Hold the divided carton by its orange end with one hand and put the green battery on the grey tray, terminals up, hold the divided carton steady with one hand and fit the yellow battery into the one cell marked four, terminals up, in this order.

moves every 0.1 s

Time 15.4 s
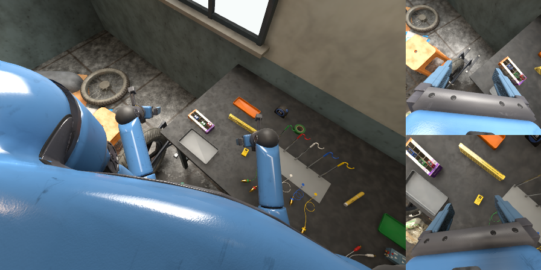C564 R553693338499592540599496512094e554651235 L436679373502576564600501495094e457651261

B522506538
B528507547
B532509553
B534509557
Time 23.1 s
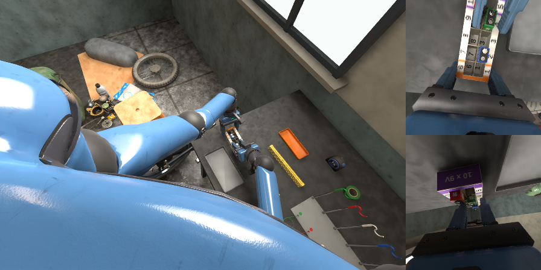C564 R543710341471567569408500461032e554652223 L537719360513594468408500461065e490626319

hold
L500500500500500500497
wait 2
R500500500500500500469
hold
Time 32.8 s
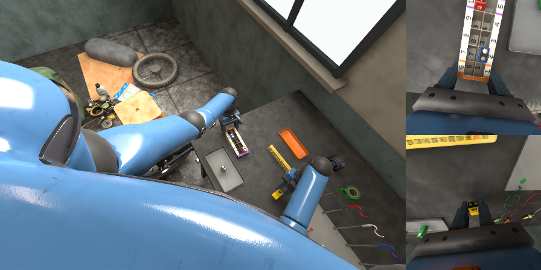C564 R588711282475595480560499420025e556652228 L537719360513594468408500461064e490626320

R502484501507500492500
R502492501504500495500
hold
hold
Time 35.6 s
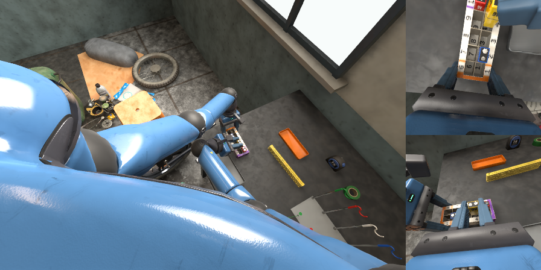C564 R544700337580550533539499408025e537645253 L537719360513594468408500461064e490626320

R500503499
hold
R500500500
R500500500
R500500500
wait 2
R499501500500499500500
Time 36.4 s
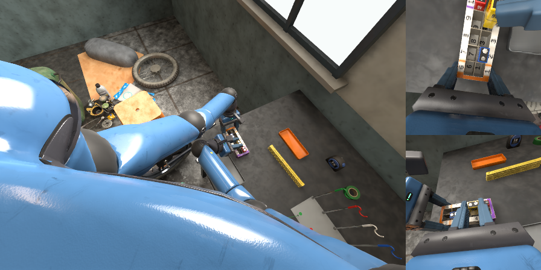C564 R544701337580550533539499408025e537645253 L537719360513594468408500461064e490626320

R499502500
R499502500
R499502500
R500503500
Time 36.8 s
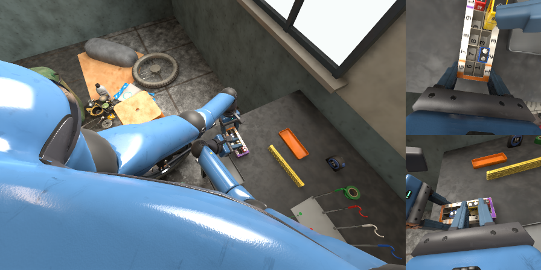C564 R544702337579550534540499408025e536645253 L537719360513594468408500461064e490626320

R500504500
hold
hold
hold
hold
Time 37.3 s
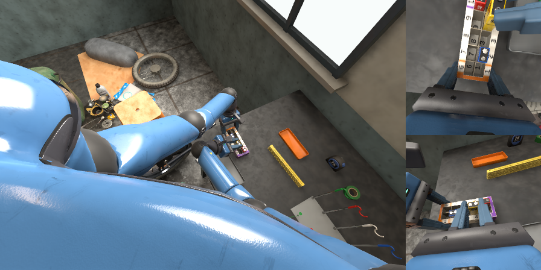C564 R544703337579551534540499408025e536645254 L537719360513594468408500461064e490626320

R501504500
R501509500
R500510500
R499510500
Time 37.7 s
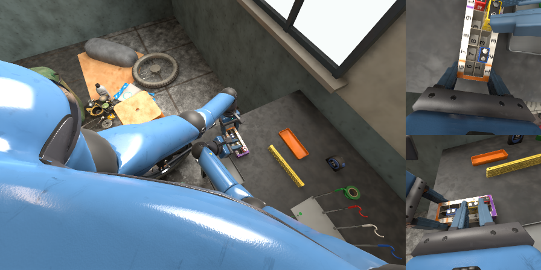C564 R544706337580550534540499408025e535644255 L537719360513594468408500461064e490626320

R499510500
R500509499
hold
R500501500
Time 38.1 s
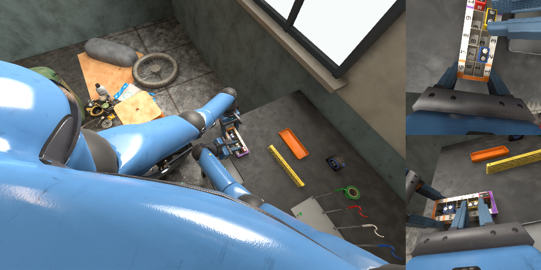C564 R544710337579550534540499408025e534643257 L537719360513594468408500461064e490626320

hold
hold
R500500500500499500512
hold
hold
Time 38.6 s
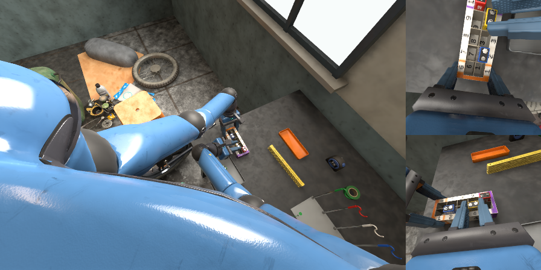C564 R544710337579550535540499409025e534644257 L537719360513594468408500461064e490626320

hold
hold
hold
R500496500
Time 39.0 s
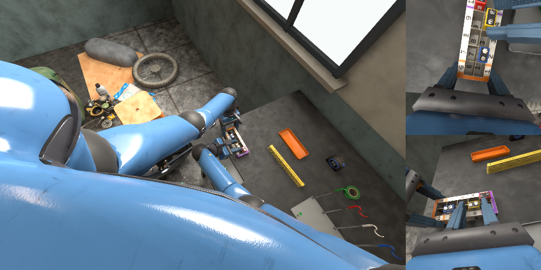C564 R544710337579550535540499409037e534644257 L537719360513594468408500461064e490626320

R500489500
R501482499 L500500500500500500520
R502477497
R503473494
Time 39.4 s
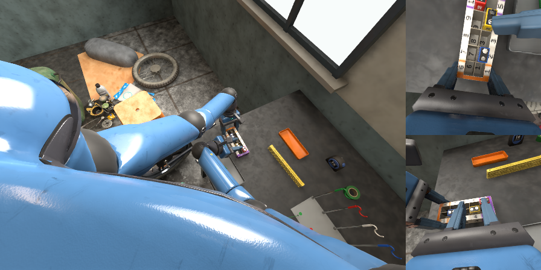C564 R544704337579551535540499409037e537646253 L537719360513594468408500461064e490626320

R504471491
R504474491 L500495499
R503480493 L500487500
R502488495 L499480502
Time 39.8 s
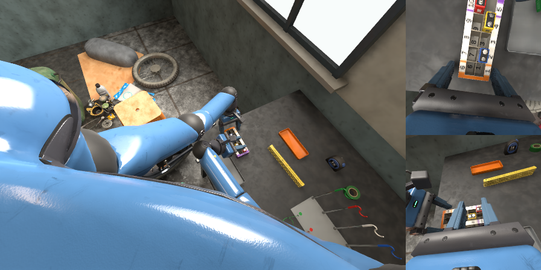C564 R545692333579551535541499409037e541648246 L537716360513594468408500461084e488628317

R501495498 L497473506
L495469511
L493467515
L493471515
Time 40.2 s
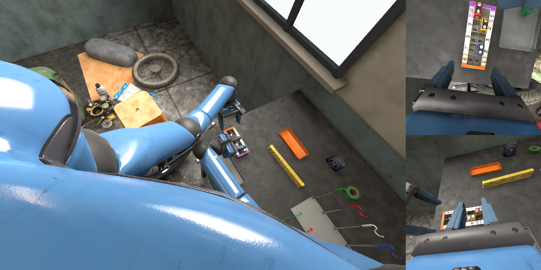C564 R546691333579550535540499409037e541648246 L535703364514594469408500461084e486630316

L495478512
L498487507
hold
L500499500
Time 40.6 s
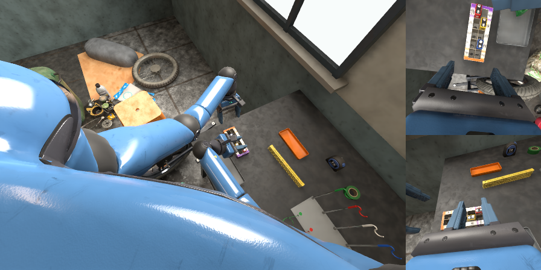C564 R546691333579550535540499409037e541648246 L534697368513594468408500461084e485629318

hold
hold
hold
hold
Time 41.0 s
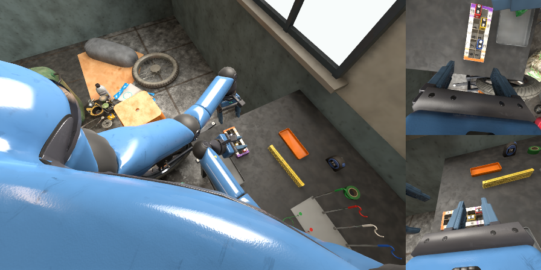C564 R546691333579550535540499409037e541648246 L534697368513594468408500461084e485629318

hold
hold
hold
hold
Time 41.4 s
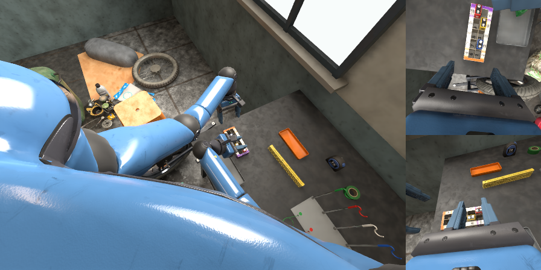C564 R546691333579550535540499409037e541648246 L534697368513594468408500461084e485629318

done
